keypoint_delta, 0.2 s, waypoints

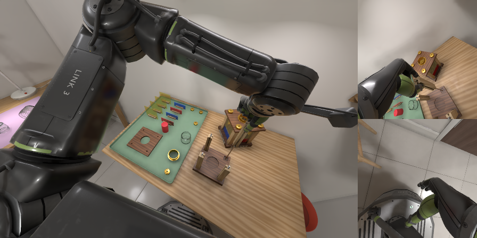R 267 980 -258, -37 77 52, 51 64 -57, 96, tips 15 -12 123, 21 106 124, 4 106 125, -13 107 122, -28 104 102. L 227 304 246, 0 100 2, -50 2 -87, 6, tips 16 -31 124, 16 -59 125, 6 -45 63, -10 -42 56, -22 -42 51. Base. Head 19 48. Camera 1425, 0 74 67, 100 0 0

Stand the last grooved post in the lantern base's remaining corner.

R500500500500500500500500500i500500500r500500500 L500506500503499506497499496t505466484i507532482m500500500r500500500l500500500 B500500500
